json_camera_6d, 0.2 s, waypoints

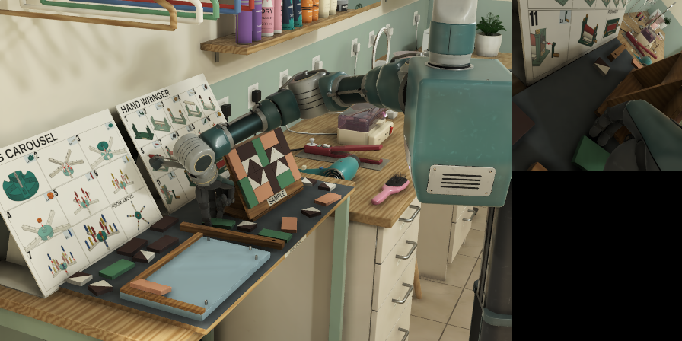R -103 113 1738, 8 94 32, 28 -33 90, 42, tips 15 18 125, 24 77 126, 7 73 125, -10 40 66, -22 39 59. Base. Camera 1609, 1 -94 -34
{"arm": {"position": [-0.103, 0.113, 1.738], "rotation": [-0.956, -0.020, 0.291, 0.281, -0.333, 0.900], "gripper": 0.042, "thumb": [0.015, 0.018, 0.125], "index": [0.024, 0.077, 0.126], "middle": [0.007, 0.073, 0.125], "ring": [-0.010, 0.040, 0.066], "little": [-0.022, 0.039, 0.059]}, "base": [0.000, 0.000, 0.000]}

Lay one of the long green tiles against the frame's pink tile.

{"arm": {"position": [-0.103, 0.118, 1.740], "rotation": [-0.957, -0.014, 0.289, 0.277, -0.333, 0.901], "gripper": 0.026, "thumb": [0.015, 0.024, 0.125], "index": [0.024, 0.077, 0.125], "middle": [0.007, 0.073, 0.125], "ring": [-0.010, 0.039, 0.066], "little": [-0.021, 0.039, 0.059]}, "base": [0.000, 0.000, 0.000]}
